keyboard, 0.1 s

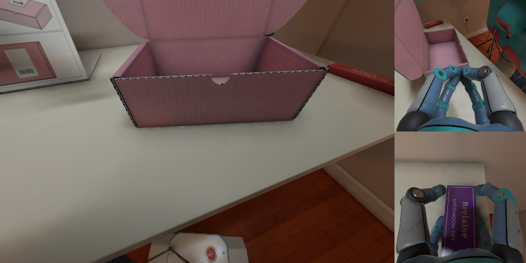R 210 100 619, -27 64 72, 82 54 -17, 71, tips 0 -38 123, 37 0 123, 0 47 124, -46 0 124. L -184 -43 186, 89 41 -20, 13 -65 -75, 3, tips 0 8 122, 6 0 123, 0 -8 122, -8 0 121. Base. Head 2 46. Camera 136, -2 73 68, 100 2 0

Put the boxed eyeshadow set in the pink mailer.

R> r5 s1 x15 middle 0 -2 0 ring 1 0 0 L> x3
